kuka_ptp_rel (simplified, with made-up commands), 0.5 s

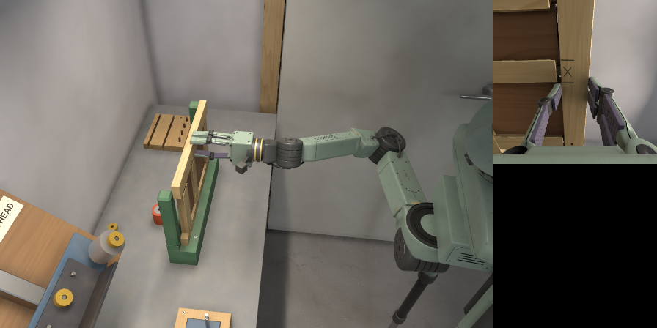R joints 81 91 -71 122 -146 40 -26, 836 -114 289, 99 11 -2, 3 -2 100, 44. Torso joints 613. Base. Camera 534 673 1059, 15 -69 -71, -97 -22 1

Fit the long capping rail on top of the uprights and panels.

PTP_REL {A1 -0.23, A2 -0.28, A3 -0.56, A4 0.10, A5 -0.82, A6 0.56, A7 -0.13}
GRIP(30.3)
